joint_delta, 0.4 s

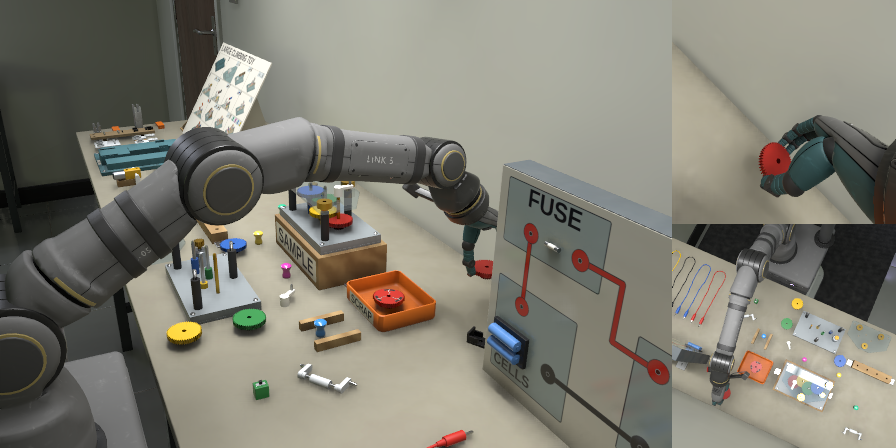R joints -3 52 6 51 -12 38 12, 718 67 875, 4 0 -100, 100 0 4, 41, tips 13 12 104, 18 65 105, 3 65 105. Torso joints 443. Base. Camera 151 -629 1321, 38 84 -40, 91 -41 -1

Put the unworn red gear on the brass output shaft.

R557215518854529429474486t500511499i500493499m500497499 B500500500
